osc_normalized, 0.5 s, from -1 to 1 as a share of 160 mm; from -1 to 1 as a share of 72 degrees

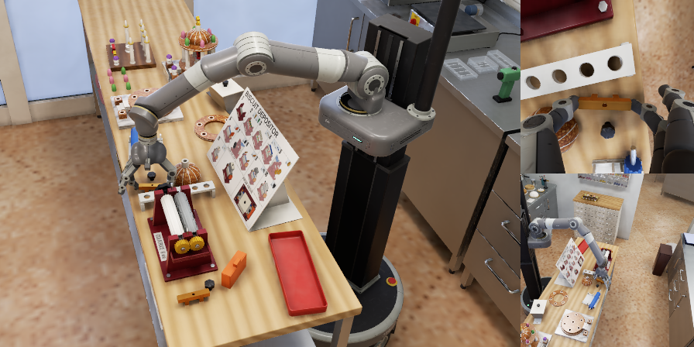R 627 -374 35, 4 4 -100, 78 -63 0, 84, tips 0 -59 176, 30 95 176, 0 48 178, -30 96 176. Base. Camera 1413 928 1333, -54 -55 -64, -74 67 5

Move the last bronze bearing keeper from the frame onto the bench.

[0.001, 0.002, 0.006, 0.002, 0.006, 0.000, -0.15, 0.000, -0.142, 0.008, 0.000, 0.000, 0.000, 0.000, 0.195, 0.034, 0.000, 0.005, 0.000, 0.000, 0.000, 0.000]
